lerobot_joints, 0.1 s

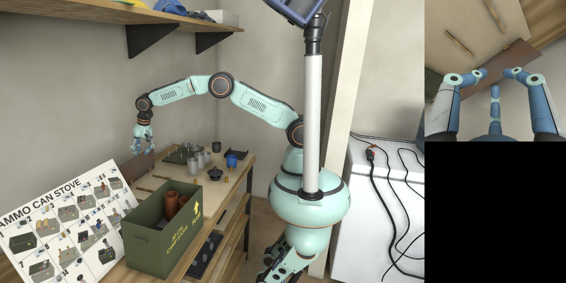R joints -12 50 55 -7 56 -7, 698 129 183, 24 -4 -97, 90 39 21, 33, tips 0 -25 146, 21 12 146, -21 13 146. Torso joints 303. Base. Camera -66 1107 659, 35 -87 -34, -93 -37 0
{"j1.pos": -12.2, "j2.pos": 49.8, "j3.pos": 54.8, "j4.pos": -7.4, "j5.pos": 56.5, "j6.pos": -7.2, "grip.pos": 23, "thumb_x.pos": 0.0, "thumb_y.pos": -24.5, "thumb_z.pos": 146.2, "index_x.pos": 21.3, "index_y.pos": 12.5, "index_z.pos": 146.2, "middle_x.pos": -21.2, "middle_y.pos": 12.6, "middle_z.pos": 146.2, "t1.pos": 302.9, "forward.pos": 0.0, "left.pos": 0.0, "turn_left.pos": 0.0}

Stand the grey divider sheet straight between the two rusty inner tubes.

{"j1.pos": -9.3, "j2.pos": 53.7, "j3.pos": 48.5, "j4.pos": -5.0, "j5.pos": 55.0, "j6.pos": 4.0, "grip.pos": 24, "thumb_x.pos": 0.0, "thumb_y.pos": -24.7, "thumb_z.pos": 146.3, "index_x.pos": 21.5, "index_y.pos": 12.8, "index_z.pos": 146.2, "middle_x.pos": -21.4, "middle_y.pos": 12.8, "middle_z.pos": 146.2, "t1.pos": 302.9, "forward.pos": -0.2, "left.pos": 0.0, "turn_left.pos": 0.0}
